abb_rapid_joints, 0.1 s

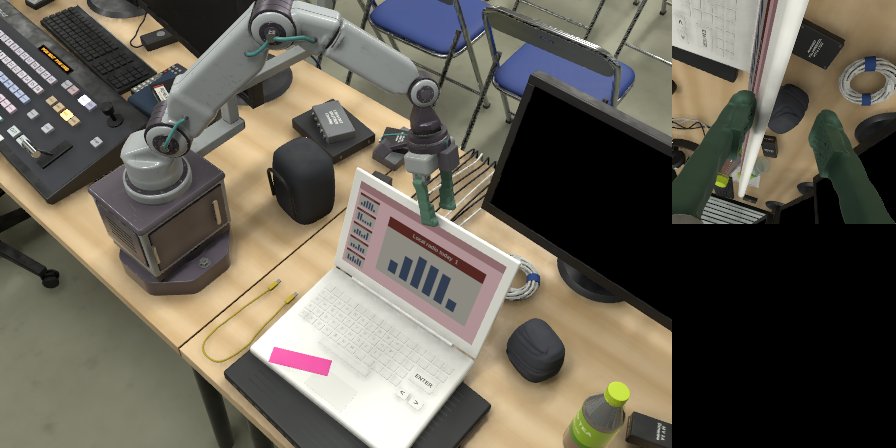R joints -37 36 86 -25 47 48, 452 255 269, 36 -11 -93, -5 99 -13, 41. Camera 827 -422 1127, -43 48 -77, 74 67 0
MoveAbsJ [-36.7,36.1,86.1,-24.6,46.7,47.9], vmax, fine, tool0;
g_MoveTo 41.3;

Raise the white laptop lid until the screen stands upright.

MoveAbsJ [-36.7,34.3,86.6,-24.5,46.5,47.8], vmax, fine, tool0;
g_MoveTo 41.0;
